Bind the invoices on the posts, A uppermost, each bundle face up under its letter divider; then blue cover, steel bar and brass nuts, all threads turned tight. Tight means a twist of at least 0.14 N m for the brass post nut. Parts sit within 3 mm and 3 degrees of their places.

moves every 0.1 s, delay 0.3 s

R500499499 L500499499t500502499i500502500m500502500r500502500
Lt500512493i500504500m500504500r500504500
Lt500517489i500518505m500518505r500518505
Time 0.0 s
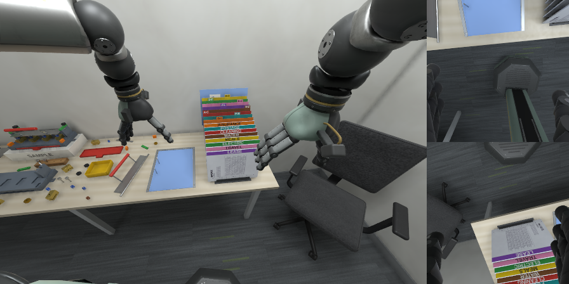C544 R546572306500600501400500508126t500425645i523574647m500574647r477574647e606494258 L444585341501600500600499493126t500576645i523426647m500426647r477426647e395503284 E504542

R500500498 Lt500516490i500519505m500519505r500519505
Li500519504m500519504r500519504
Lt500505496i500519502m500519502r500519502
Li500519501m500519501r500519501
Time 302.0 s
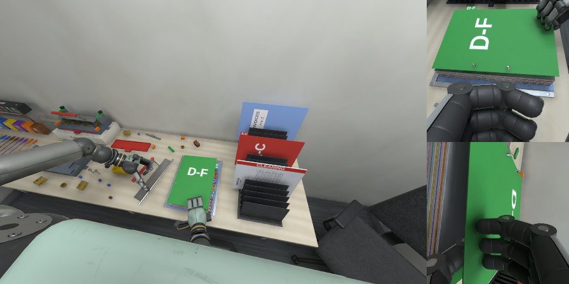C551 R478684309482538591486408536000t500477645i523488628m500488628r477488629e552642201 L426666337577563501490514401055t500594633i523522598m500522598r477522598e362573273 E510550

hold
R501499499
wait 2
Rt500516494i500499499m500499499r500499499
Rt500501500i500499500m500499500r500499500
Rt500499500i500501500m500501500r500501500
hold
R500499496t500500499
R499499491t500499499i500503502m500503502r500503502
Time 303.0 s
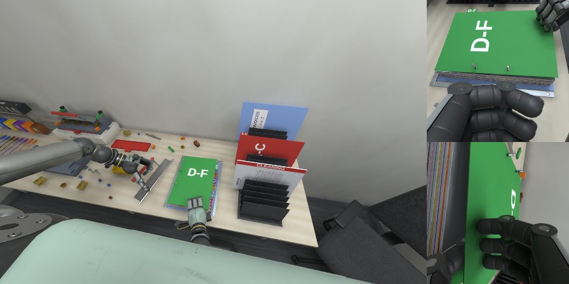C551 R478685309482539590486408537000t500476645i523488628m500488628r477488629e552642202 L426666337577563501490514401055t500594633i523522598m500522598r477522598e362573273 E510550

R498499483t500495500i500515509m500513508r500513508
R498498477t500495500i500524513m500522513r500523513
R503496475501499499500t500495500i500523512m500525514r500525513
R511494475502497497500t500497500i500519509m500520509r500521509
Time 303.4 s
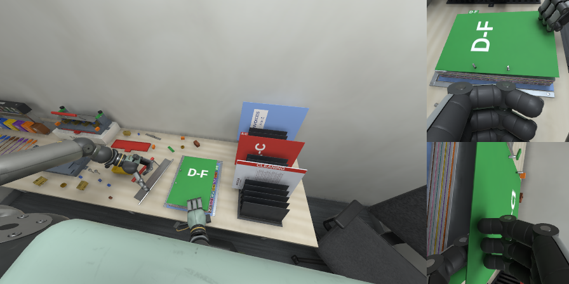C551 R477685306482539590486408537000t500474645i523491629m500490629r477490630e551642201 L426666337577563501490514401055t500594633i523522598m500522598r477522598e362573273 E510550

R524492477504494494500t500499500i500513506m500514505r500514505 L502499499
R536489479506491491500t500501500i500509504m500509503r500508503e552495493 L505498498501500500500
R545487481507489490500t500502500r500505502 L513493496501499499500
R549486482507488489500t500503500 L522488493502497498500
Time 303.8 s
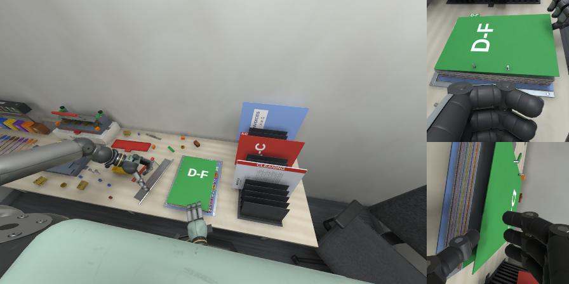C551 R480683296480538590482408535030t500469645i523517644m500516644r477517644e556640194 L426666337577563501490514401055t500594633i523522598m500522598r477522598e362573273 E510550

R549486483507488489500t500503500 L532482489502496496500
R549486484508489489500t500503500i500501500m500501500 L540479487503495495500
R549488486508489489500t500503500 L544481490503494494500
R551489489507489489500 L546486494503494494500
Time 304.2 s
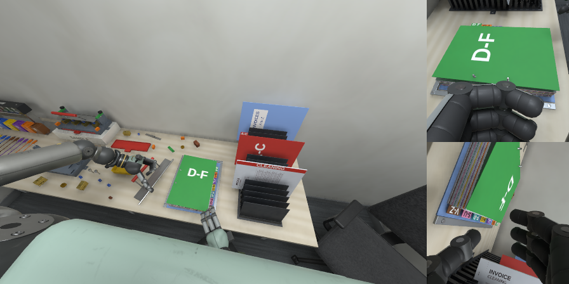C551 R499678288471534590462410521035t500471645i523523646m500523646r477523647e582635191 L433662335579562505493516402055t500594633i523522598m500522598r477522598e361571271 E510550

R551490491507489489500 L546496503503494495500
R552491491507489489500 L546505510503494495500
R552491491507488489500e548451516 L548510515503495495500e513533518
R552490491508488489500e542449517 L547513517503495495500e517535521
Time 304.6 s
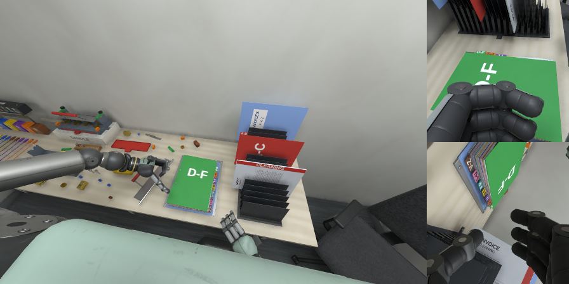C551 R521672282461530587445417504032t500474645i523524646m500524646r477524647e609621193 L452655332583555514503520402055t500594633i523522598m500522598r477522598e359569269 E510550

R552491491508489489500 L547514518503495495500
R552491490507489489500 L547514516503494495500
R550491490507489489500 L546514516503494495500
R551491490507488489500 L546514516503495496500
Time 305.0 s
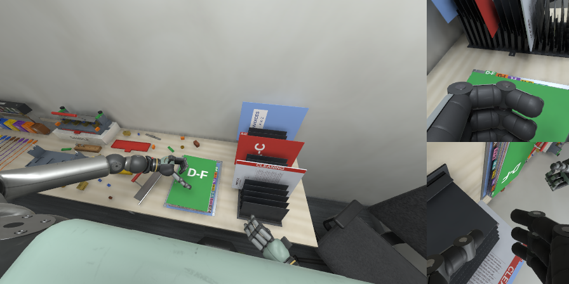C551 R543668278450528582432428484032t500474645i523524646m500524646r477524647e630600199 L473660339585547522512523404055t500594633i523522598m500522598r477522598e365582276 E510550

R551491492507488489500 L545514515503495496500
R551491495508489488500 L543513513503494495500
R550494500508489488500 L538512508503495496500
R550496504507488489500 L531511503502496497500e525523505
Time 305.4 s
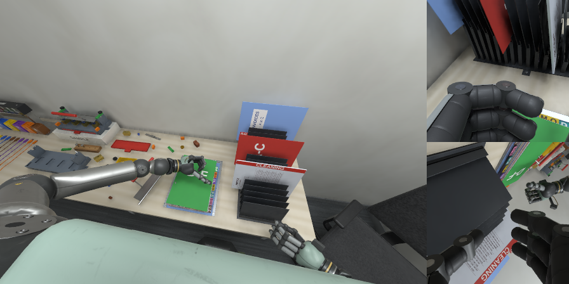C551 R565664274441530575426443465032t500474645i523524646m500524646r477524647e640578205 L494667348587540531521526406055t500594633i523522598m500522598r477522598e376600283 E510550

R550497508507488489500 L521508499502497497500e517515502
R550498510507489488500 L512504497501498498500
R548497513508489488500 L505501497
R543497516507489489500
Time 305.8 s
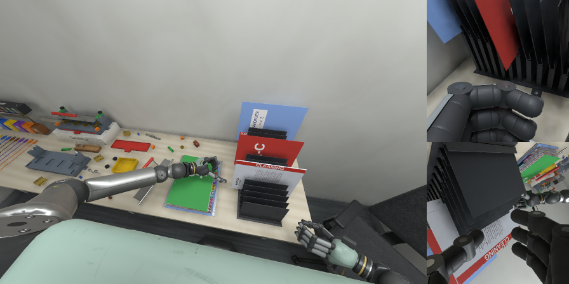C551 R588662275434533567426461446032t500474645i523524646m500524646r477524647e643562209 L509672351586533538529528408055t500594633i523522598m500522598r477522598e388613286 E510550

R532494525506490490500
R521491534505491491500
R510488542504492492500
R503487548504493493500
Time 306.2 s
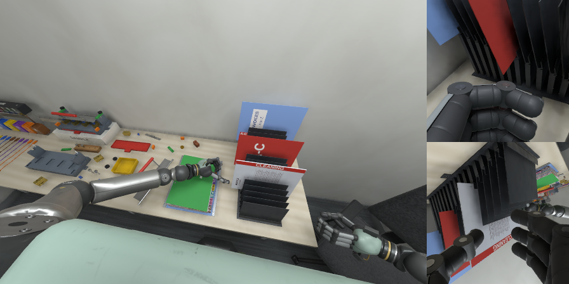C551 R608661281429538559431480430032t500474645i523524646m500524646r477524647e644558211 L511673350586532539531528409055t500594633i523522598m500522598r477522598e391615286 E510550

R499487548504494493500
R499488543503495494500
R500490532502496495500
R499493520501497497500
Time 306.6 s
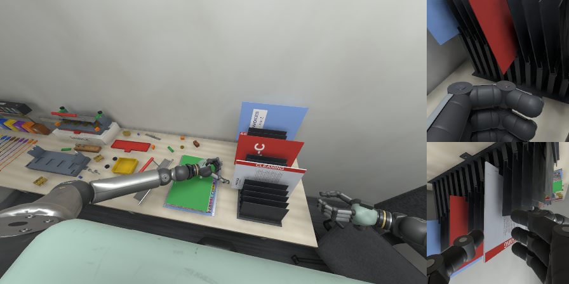C551 R613656300427542554438493421032t500474645i523524646m500524646r477524647e644561213 L511673350586532539531528409055t500594633i523522598m500522598r477522598e391615286 E510550

R499496508
R498498501
hold
hold
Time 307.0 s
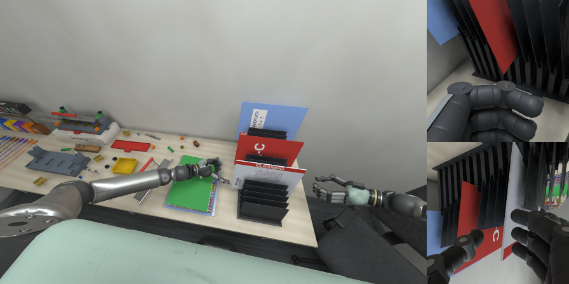C551 R613653313426544551443499418032t500474645i523524646m500524646r477524647e643569215 L511673350586532539531528409055t500594633i523522598m500522598r477522598e391615286 E510550

hold
hold
R498499499 L498500500
R497499499 L497500500
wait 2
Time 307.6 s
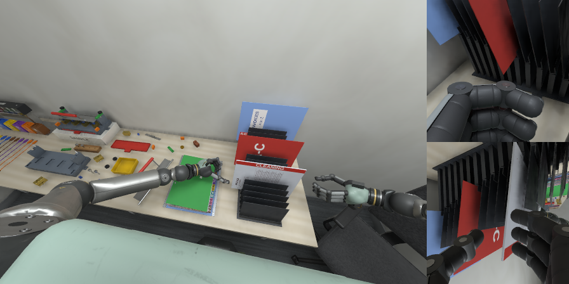C551 R613653313426545551443499418032t500474645i523524646m500524646r477524647e643570215 L511673350586532539531528409055t500594633i523522598m500522598r477522598e391615286 E510550

R499499499
hold
Rt500483500i500490500m500490500r500489499
Ri500483494m500483494r500483494
Ri500483494m500483494r500483494
Ri500484493m500484493r500484493
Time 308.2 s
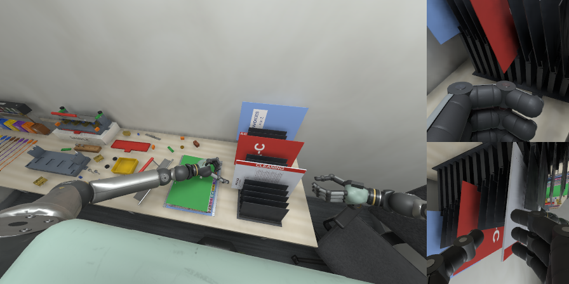C551 R613653313426545551443499418032t500474645i523524646m500524646r477524647e643570215 L511673350586532539531528409055t500594633i523522598m500522598r477522598e391615286 E510550

Rt500497500i500485492m500485492r500485492
Ri500485491m500485491r500485491
Ri500487491m500487491r500488491
Ri500491492m500491492r500492492
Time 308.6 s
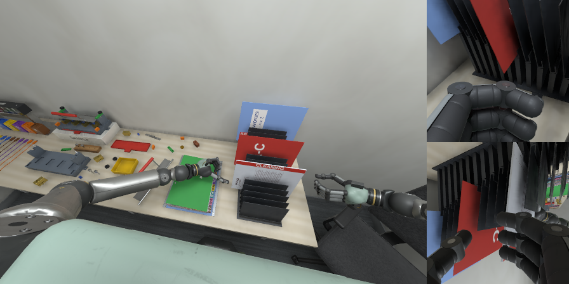C551 R613653313426545551443499418029t500459645i523506641m500506641r477505641e643570215 L511673350586532539531528409055t500594633i523522598m500522598r477522598e391615286 E510550

Ri500494494m500495494r500495494
Ri500497496r500497496
Rm500499498
hold
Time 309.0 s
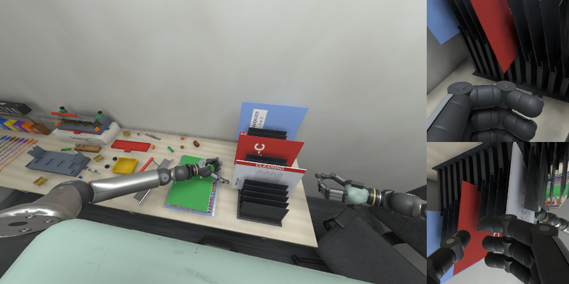C551 R613653313426545551443499418014t500458645i523490630m500489630r477490630e643570215 L511673350586532539531528409055t500594633i523522598m500522598r477522598e391615286 E510550

hold
R496499499 L500498498501498500500
R492499500 L502498497502496500500
R488498501 L506497496503495500500
R484498502 L510497494503495501500
R483499502 L515497494503495501500
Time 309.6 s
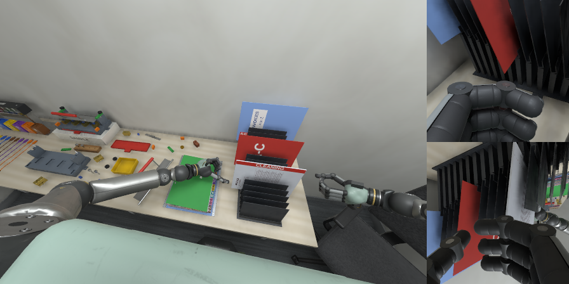C551 R612653313426545551443499418012t500458645i523487626m500487626r477487626e643570215 L511673350586532540532528409055t500594633i523522598m500522598r477522598e391615285 E510550

R484499502 L519497494502496500500
R485499501 L520498493501497500500
R486499501 L518498494501497500500
R489498500 L514499495501498500500
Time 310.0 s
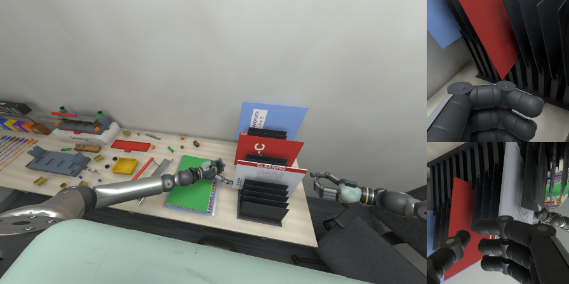C551 R606653315426545551443499418012t500458645i523487626m500487626r477487626e643570215 L516672349582531548538533413055t500594633i523522598m500522598r477522598e394619283 E510550

R493499500 L508499497501499500500
L503499498
hold
hold
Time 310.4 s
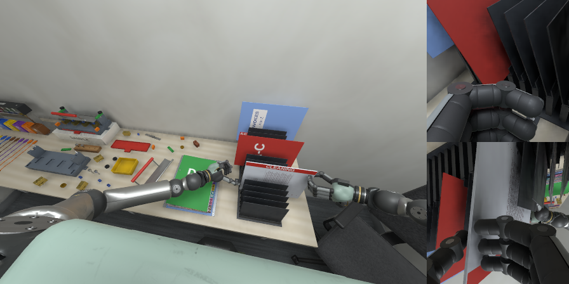C551 R601653315426545551443499418012t500458645i523487626m500487626r477487626e643571215 L523671347580530551541534415055t500594633i523522598m500522598r477522598e399624282 E510550

hold
R499498499
Lt500499501
hold
hold
